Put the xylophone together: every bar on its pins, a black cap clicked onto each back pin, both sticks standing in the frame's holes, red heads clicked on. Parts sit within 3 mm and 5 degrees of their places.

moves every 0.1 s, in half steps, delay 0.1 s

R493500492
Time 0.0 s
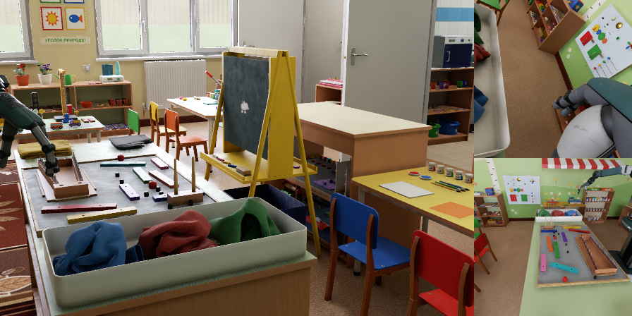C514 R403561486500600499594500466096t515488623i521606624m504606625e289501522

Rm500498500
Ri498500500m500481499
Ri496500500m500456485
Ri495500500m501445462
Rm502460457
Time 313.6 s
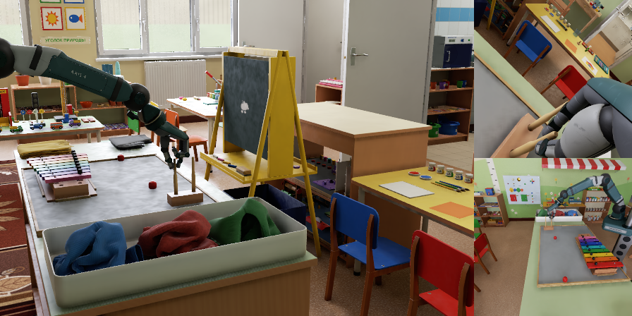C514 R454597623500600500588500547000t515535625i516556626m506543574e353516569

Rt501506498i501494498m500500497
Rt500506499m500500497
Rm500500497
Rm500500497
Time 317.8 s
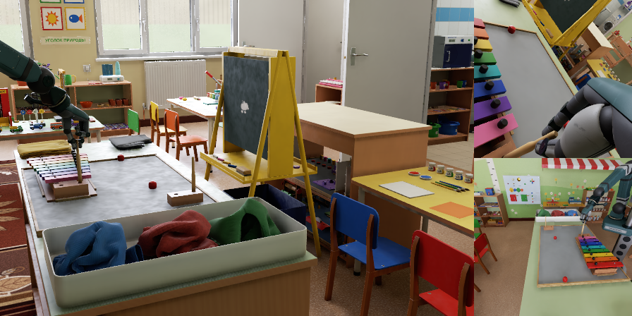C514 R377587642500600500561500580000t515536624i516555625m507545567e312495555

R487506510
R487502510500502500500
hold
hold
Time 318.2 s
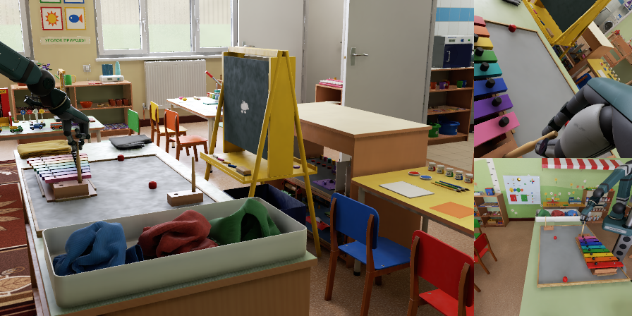C514 R377588642500600500561500579000t515536624i516555625m507545567e312495556

R485516511
R485530511
R485538511
R484534509
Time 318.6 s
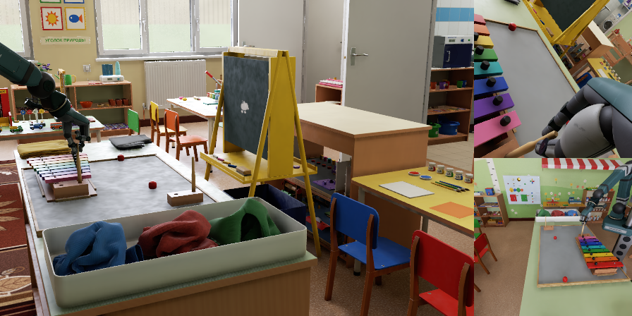C514 R377592642499600500561500579000t515536624i516555625m507545567e313495558

R484522509
hold
hold
hold
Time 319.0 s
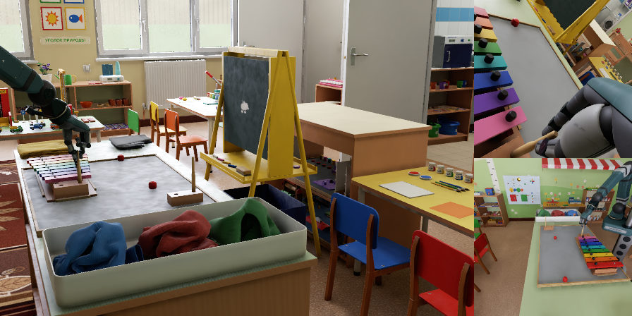C514 R377595642500600501561500579000t515536624i516555625m507545567e314496559

hold
hold
R483502510
R480500509
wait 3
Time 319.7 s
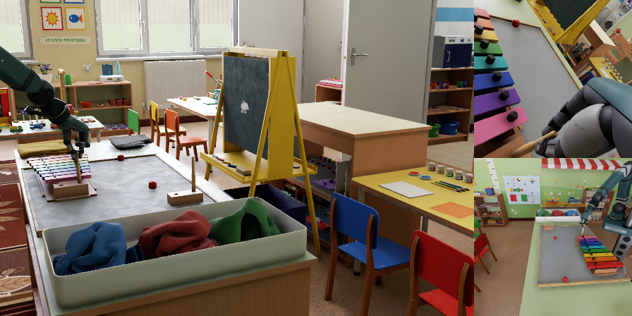C514 R376595642499600501561500579000t515536624i516555625m507545567e314495558

R485504511t501505499i501496499
Rt500502500i500498500
Rt500499500i500501500
R487498510t500497500i500502500
R487474510t500495499i499504499
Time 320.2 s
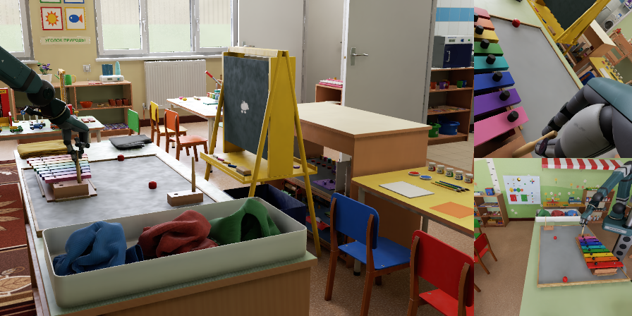C514 R376595642499600501561500579000t515535625i516556626m507545567e314495558

R485450511t500492499i499509499m500500502
R485442511t500495500i499508500m500498504
R484454509m500499504
R487474510m500499504
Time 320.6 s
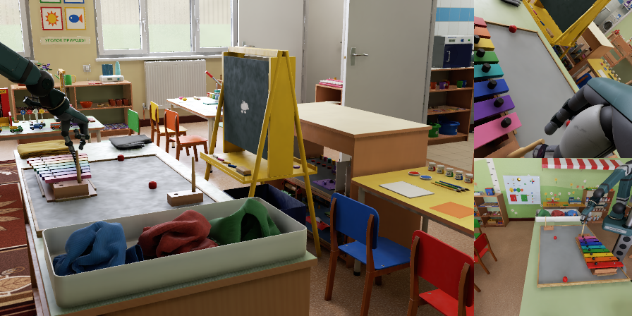C514 R376586642499600501561500579010t515528624i515564625m507543570e311494554

hold
R485500511m500500502
Rm500501502
hold
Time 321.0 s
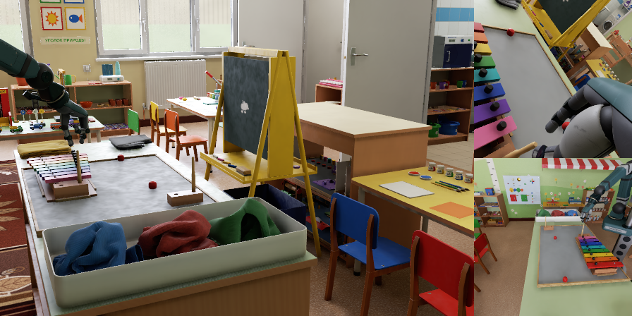C514 R376584642499600501561500579011t515528624i515565625m507543573e310494554

hold
hold
hold
hold
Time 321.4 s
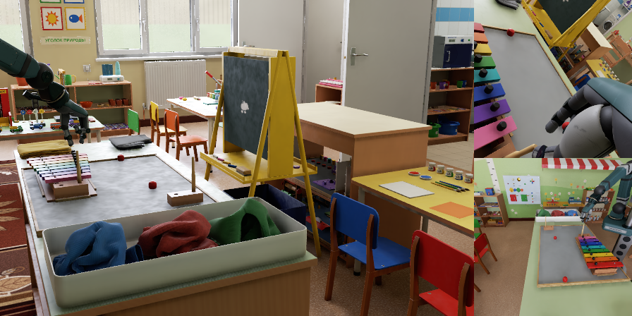C514 R376584642499600501561500579011t515528624i515565625m507544574e310494554

R517504506499506498500
R549504501499512498500
R580504497499518498500
R590504496499520498500
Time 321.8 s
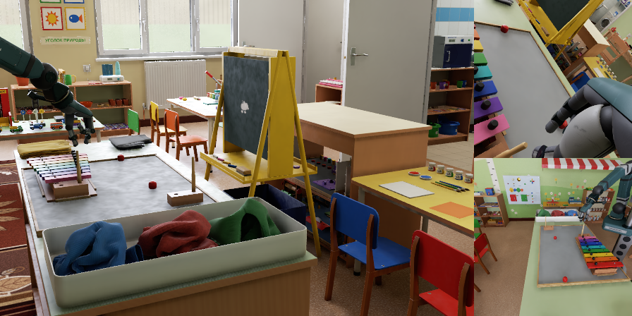C514 R384584641499600500565500576011t515528624i515565625m507544574e315495557

R597504492499520498500
R600504493499520498500
R602504492499518498500
R602504492499516498500
